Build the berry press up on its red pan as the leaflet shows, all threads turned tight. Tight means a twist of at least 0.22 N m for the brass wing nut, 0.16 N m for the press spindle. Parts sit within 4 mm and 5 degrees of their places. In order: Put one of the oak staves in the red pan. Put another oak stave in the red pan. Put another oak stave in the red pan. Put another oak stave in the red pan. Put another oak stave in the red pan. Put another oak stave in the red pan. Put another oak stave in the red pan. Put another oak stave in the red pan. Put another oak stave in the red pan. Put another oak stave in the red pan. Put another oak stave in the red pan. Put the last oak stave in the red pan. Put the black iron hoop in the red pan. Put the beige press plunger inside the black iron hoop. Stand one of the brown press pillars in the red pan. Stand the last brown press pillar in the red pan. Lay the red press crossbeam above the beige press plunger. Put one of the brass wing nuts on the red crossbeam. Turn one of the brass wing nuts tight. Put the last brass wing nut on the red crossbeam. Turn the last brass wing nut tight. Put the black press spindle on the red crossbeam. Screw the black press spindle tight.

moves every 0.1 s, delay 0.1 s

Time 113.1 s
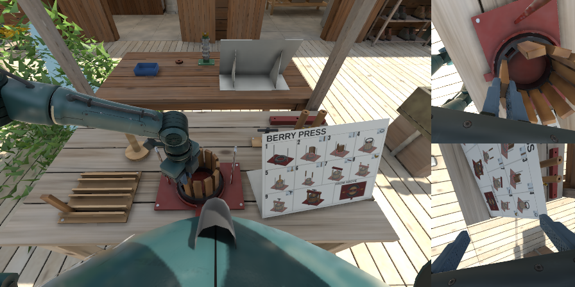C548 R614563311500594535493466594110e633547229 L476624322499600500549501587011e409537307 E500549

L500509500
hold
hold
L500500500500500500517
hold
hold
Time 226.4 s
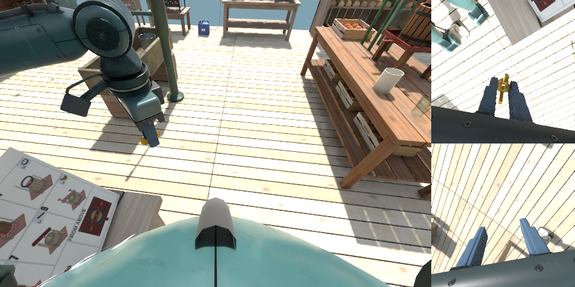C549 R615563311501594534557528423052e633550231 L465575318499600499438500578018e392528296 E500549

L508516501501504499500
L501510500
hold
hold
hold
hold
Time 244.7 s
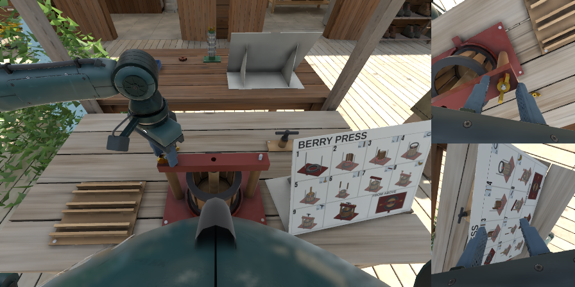C549 R615562311501594534557528423052e633550231 L468590318499600500421500561038e395535299 E500549

hold
hold
hold
L500500500500503500500
L500500500500520500500
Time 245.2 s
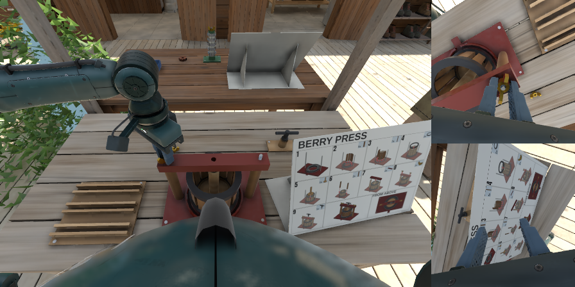C549 R615562311501594534557528423052e633550231 L468591318499600500421499562018e395535299 E500549

L500500500500539500500
L500500500500549500500
L500500500500550500500e501498500
L500500500500551500500
L500500500500551500500
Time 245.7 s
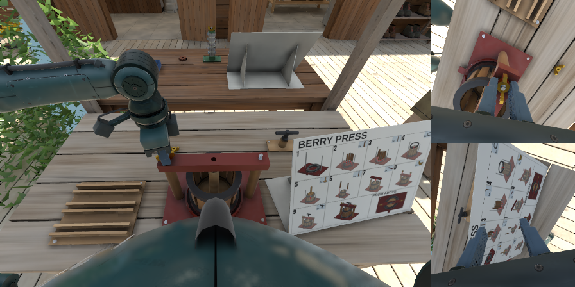C548 R615562311501594534557528423052e633550231 L468590318499600500483500599018e395535299 E500549

L500500500500551500500
L500500500500547501500
L500500500500531501500
L500500500500513500500
hold
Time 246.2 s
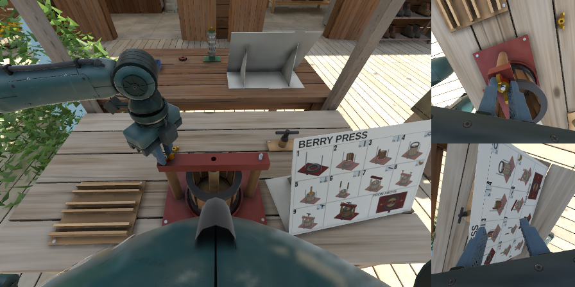C549 R615562311501594534557528423052e633550231 L468590318499600500551501586018e395536299 E500549

hold
L500500500500502500528
hold
hold
hold
hold
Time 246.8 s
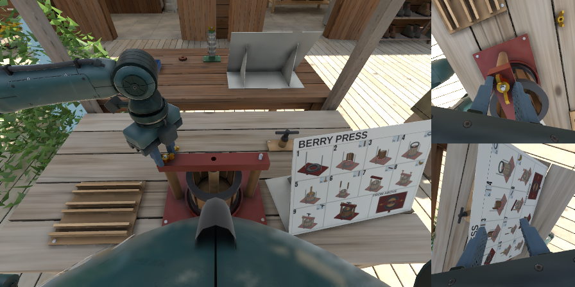C549 R615562311501594534557528423052e633550231 L468590318499600500553501585036e395536299 E500549

hold
L500499500
L500494500
L500486500e501489500
L500476500
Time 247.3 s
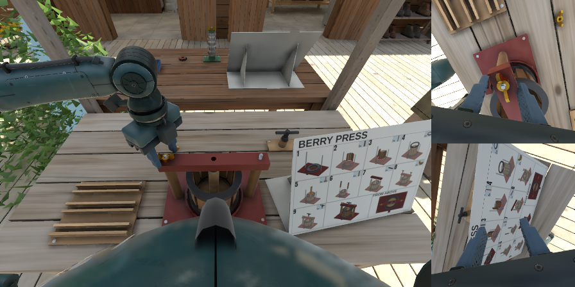C549 R615562311501594534557528423052e633550231 L468589318499600500553501585046e395536299 E500549

L498471502500500500495
L492480507500498500500
L486494513500496500500
L479511519500493500500
L475523524500492500500
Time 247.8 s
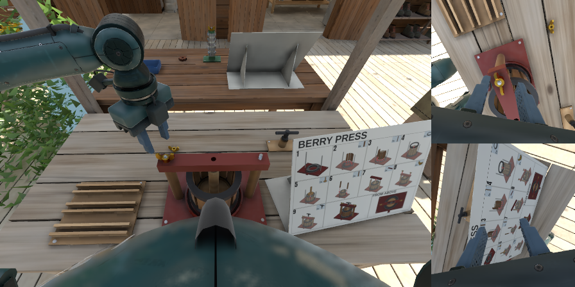C548 R615562311501594534557528423052e633550231 L464580322499600500550500587041e393531298 E500549

L476531530500491500500
L481534533500491500500
L489535536500490500500
L496535538501490500500e514513511
L501535539501491500500e517512513
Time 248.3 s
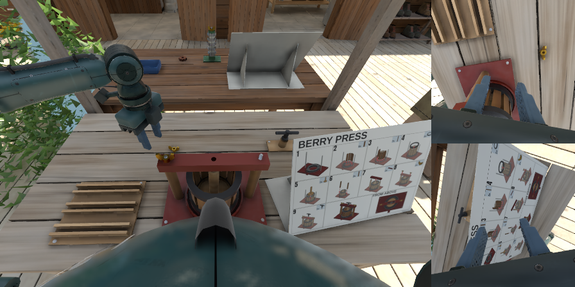C549 R615562311501594534557528423052e633550231 L454597339499600499534501594041e391539296 E500549

L503535539501491500500e523513516
L503534539501491500500
L504533539501491500500
L504535538501491500500
L504535536501492500500
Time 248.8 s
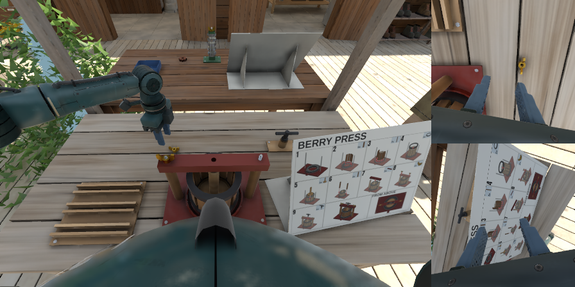C548 R615563311501594534557528423052e633550231 L454616359499600499518501598041e403547304 E500549

L503538528501493500500
L503538519501496500500
L502530509501498500500
L502519503
L501509501
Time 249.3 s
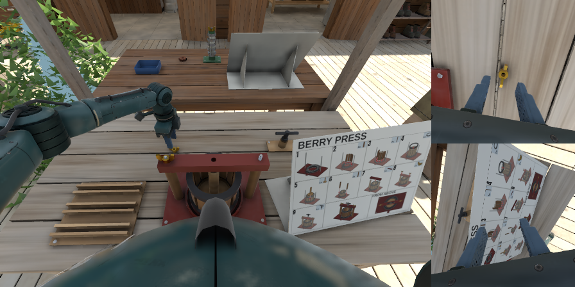C549 R615563311501594534557528423052e633550231 L455634369499600499509501600041e417557308 E500549

hold
hold
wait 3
L501500500
hold
L501500500
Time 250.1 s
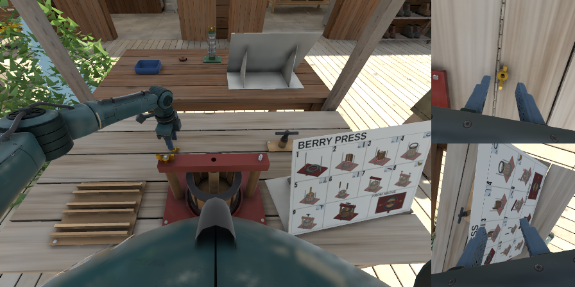C549 R615563311501594534557528423052e633550231 L455636369499600499510501600041e418558308 E500549

hold
hold
L500505500
L499511500
L499516500
L499519500
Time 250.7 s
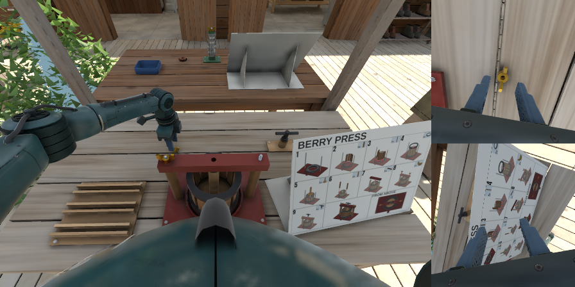C549 R615563311501594534557528423052e633550231 L455639369499600499510501600041e419560308 E500549

L500518499
L500513500e505504501
L500507500
hold
hold
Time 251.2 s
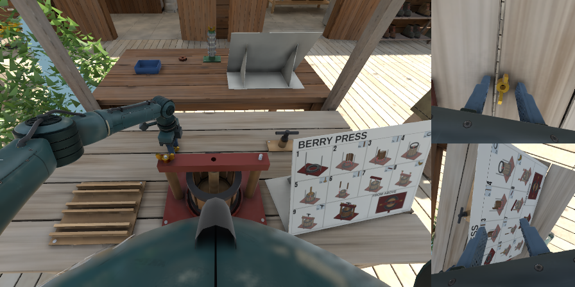C549 R615562311501594534557528423052e633550231 L455645369499600499510501600041e421562308 E500549

L500500500500500500460
hold
hold
hold
hold
hold
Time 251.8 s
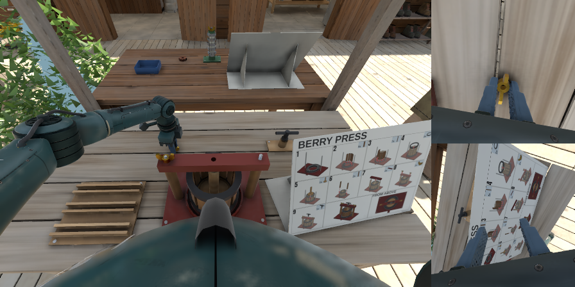C548 R615562311501594534557528423052e633550231 L455645369499600499510501600018e421562308 E500549

L500499500
L500493500
L501485499
L506472496500498500500
L512462491500496500500
L522461484499493500500
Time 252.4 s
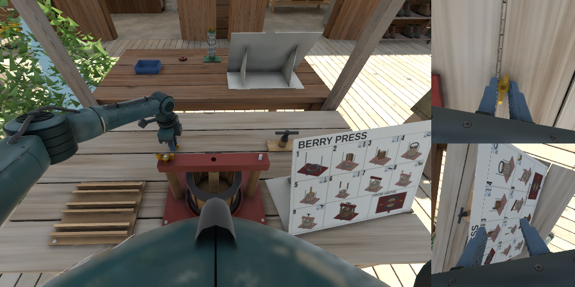C549 R615562311501594534557528423052e633550231 L456639368499600500509501600018e419559308 E500549

L531465478499491500500e496482503
L536468475499490500500e501484504
L536468475500489500500e503485504
L536469475500489500500e506487504
L536468474499490500500e510487505
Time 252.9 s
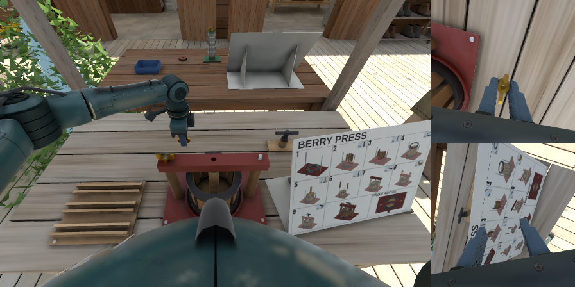C548 R615562311501594534557528423052e633550231 L472620358499600500492500600018e416550309 E500549

L537468474499490499500e513486506
L536469475500489499500
L536469475500489500500
L536468474499489500500
L537468474499489500500
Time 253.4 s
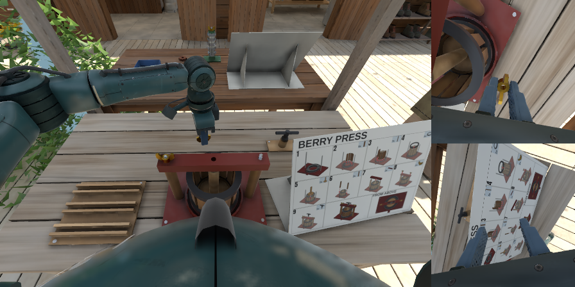C549 R615562311501594534557528423052e633550231 L491603345499600500473500596018e423543312 E500549

L536469475500489500500
L536469475500490500500
L536469475500490500500
L536468475500489500500
L535469475499489500500e533481499
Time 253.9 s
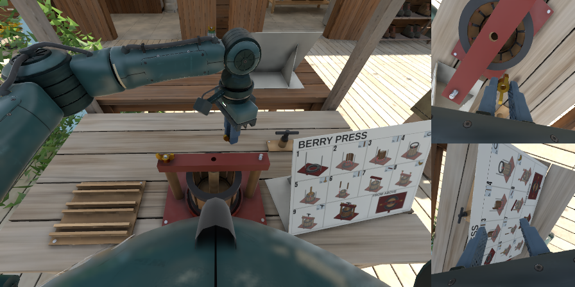C549 R615562311501594534557528423052e633550231 L511586331499600500454499589018e438536315 E500549

L532475477500491500500e528481497
L527484481500492499500
L519503487500494499500
L510519493
L504524497500499500500
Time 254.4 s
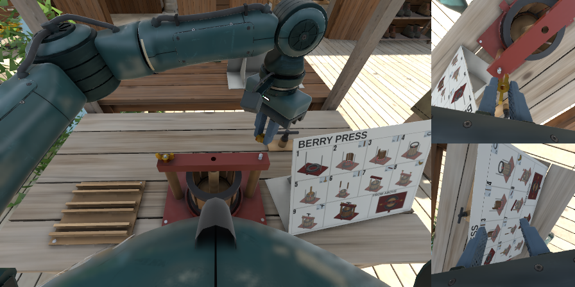C548 R615562311501594534557528423052e633550231 L526576321499600500441500580018e451529314 E500549

L501518500
L500510500
hold
hold
hold
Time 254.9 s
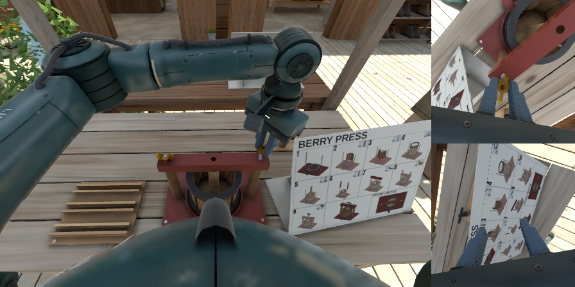C549 R615562311501594534557528423052e633550231 L527583320499600500440500580018e452533314 E500549

L499502500
L499505500
L500508500
L500508499
L500509499
L500508500
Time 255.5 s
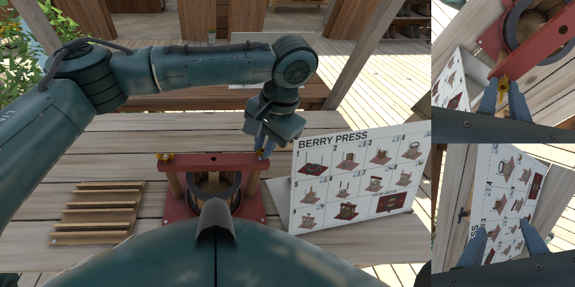C549 R615562311501594534557528423052e633550231 L527586320499600500440500580018e452535314 E500549

L500507501
L500505500
L500503500
hold
hold
L500501500500517500500
